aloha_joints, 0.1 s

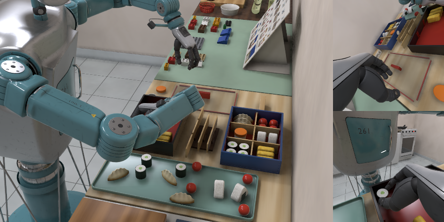R joints 82 20 -81 78 122 -103 -48, 376 -90 844, -56 -35 -75, -55 83 2, 12, tips 15 27 124, 15 65 126, 7 43 69. L joints 97 68 -81 112 87 -57 5, 529 259 911, 0 0 -100, -77 64 0, 40, tips 15 -20 124, 21 -74 125, 4 -74 125. Torso joints 203. Base. Camera 550 -1079 1590, -6 83 -55, 100 6 -1
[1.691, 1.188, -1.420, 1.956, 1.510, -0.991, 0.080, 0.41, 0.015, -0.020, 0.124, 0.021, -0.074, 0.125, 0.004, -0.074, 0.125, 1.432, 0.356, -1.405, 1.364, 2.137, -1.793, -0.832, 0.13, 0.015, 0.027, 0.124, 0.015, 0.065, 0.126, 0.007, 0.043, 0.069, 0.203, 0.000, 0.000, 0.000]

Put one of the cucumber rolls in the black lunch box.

[1.691, 1.188, -1.420, 1.956, 1.510, -0.991, 0.080, 0.41, 0.015, -0.019, 0.124, 0.021, -0.074, 0.125, 0.004, -0.074, 0.125, 1.425, 0.355, -1.407, 1.360, 2.129, -1.790, -0.839, 0.10, 0.015, 0.028, 0.124, 0.015, 0.064, 0.126, 0.007, 0.043, 0.069, 0.203, 0.000, 0.000, 0.000]
